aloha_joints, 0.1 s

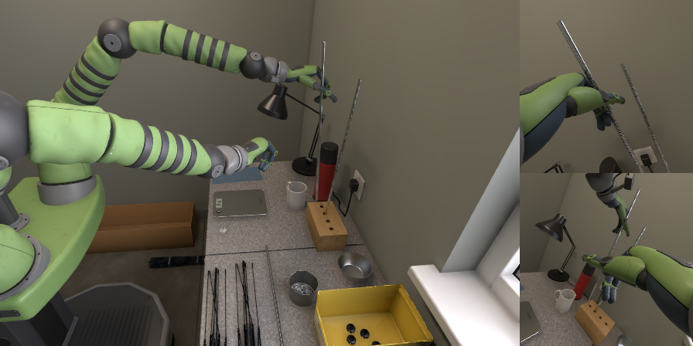R joints 5 35 25 106 -27 -17 -7, 725 17 344, 40 42 -81, 68 46 57, 0, tips 81 80 118, 17 27 119, 5 28 119. L joints -30 43 -34 70 61 -3 -49, 921 162 484, 62 -8 -78, -79 -11 -61, 0, tips 56 -66 136, 18 -30 120, 5 -28 119. Torso joints 496. Camera 624 -713 811, 9 83 -55, 99 -10 1
[-0.526, 0.756, -0.593, 1.222, 1.056, -0.055, -0.859, 0.00, 0.056, -0.066, 0.136, 0.018, -0.030, 0.120, 0.005, -0.028, 0.119, 0.096, 0.617, 0.438, 1.848, -0.467, -0.297, -0.117, 0.00, 0.081, 0.080, 0.118, 0.017, 0.027, 0.119, 0.005, 0.028, 0.119, 0.496]

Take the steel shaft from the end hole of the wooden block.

[-0.373, 0.566, -0.231, 1.452, 0.765, -0.213, -0.812, 0.00, 0.047, -0.080, 0.132, 0.018, -0.028, 0.119, 0.005, -0.028, 0.118, 0.107, 0.625, 0.450, 1.845, -0.482, -0.294, -0.114, 0.00, 0.081, 0.080, 0.118, 0.018, 0.027, 0.119, 0.005, 0.028, 0.118, 0.497]
